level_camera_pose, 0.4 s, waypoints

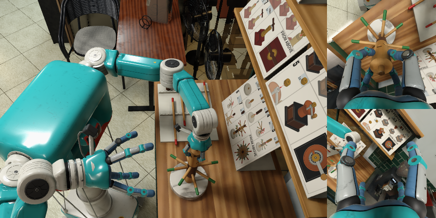R -37 564 282, 92 24 31, 30 8 -95, 126, tips 0 -73 123, 72 0 123, 0 72 123, -72 0 123. L 149 928 511, -1 100 0, -31 -1 95, 40, tips 0 27 123, 27 0 123, 0 -27 124, -26 0 123. Base. Camera 2054, 2 79 61, 100 -2 0
R491641321592524531530508405126t500500500i500500500m500500500r500500500 L537732378499600500469499595040t500500500i500500500m500500500r500500500 B500500500

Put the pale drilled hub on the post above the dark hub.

R491641320 L537732378499600500469499595054t500507500i506500500m500493500r493500500
